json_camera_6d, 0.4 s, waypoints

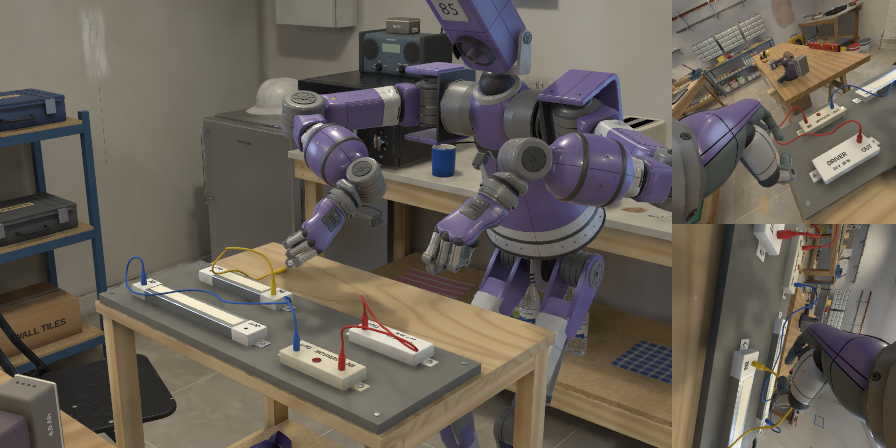R -98 67 1673, -80 50 34, -12 43 -89, 12, tips 18 28 106, 17 66 108, 6 43 74, -10 40 66. L 176 80 1387, -18 89 41, 75 -14 64, 12, tips 18 -28 107, 17 -66 108, 6 -43 74, -10 -40 66. Base. Camera 689, -1 -95 -31
{"right": {"position": [-0.098, 0.067, 1.673], "rotation": [0.593, 0.754, 0.284, -0.119, 0.430, -0.895], "gripper": 0.012, "thumb": [0.018, 0.028, 0.106], "index": [0.017, 0.066, 0.108], "middle": [0.006, 0.043, 0.074], "ring": [-0.010, 0.040, 0.066]}, "left": {"position": [0.176, 0.080, 1.387], "rotation": [-0.634, -0.424, 0.647, 0.753, -0.144, 0.643], "gripper": 0.012, "thumb": [0.018, -0.028, 0.107], "index": [0.017, -0.066, 0.108], "middle": [0.006, -0.043, 0.074], "ring": [-0.010, -0.040, 0.066]}, "base": [0.000, 0.000, 0.000]}

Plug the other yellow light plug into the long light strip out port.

{"right": {"position": [-0.090, 0.026, 1.679], "rotation": [0.830, 0.410, 0.378, 0.128, 0.520, -0.845], "gripper": 0.012, "thumb": [0.018, 0.028, 0.106], "index": [0.017, 0.067, 0.108], "middle": [0.006, 0.043, 0.074], "ring": [-0.010, 0.040, 0.066]}, "left": {"position": [0.176, 0.080, 1.387], "rotation": [-0.634, -0.424, 0.647, 0.752, -0.144, 0.643], "gripper": 0.012, "thumb": [0.017, -0.028, 0.107], "index": [0.017, -0.066, 0.108], "middle": [0.006, -0.044, 0.074], "ring": [-0.010, -0.040, 0.066]}, "base": [0.000, 0.000, 0.000]}
